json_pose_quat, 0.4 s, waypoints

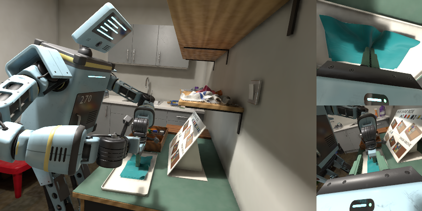R 407 -229 1020, -9 98 -17, 100 9 1, 39. L 396 -39 819, 0 0 -100, 6 -100 0, 2. Base. Camera 613 -847 1259, -17 97 -15, 98 18 9
{"right": {"position": [0.407, -0.229, 1.020], "rotation": [0.472, -0.514, -0.567, -0.438], "gripper": 0.039}, "left": {"position": [0.396, -0.039, 0.819], "rotation": [0.000, -1.000, -0.031, 0.002], "gripper": 0.002}, "base": [0.000, 0.000, 0.000]}

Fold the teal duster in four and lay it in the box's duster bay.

{"left": {"position": [0.396, -0.039, 0.838], "gripper": 0.000}}
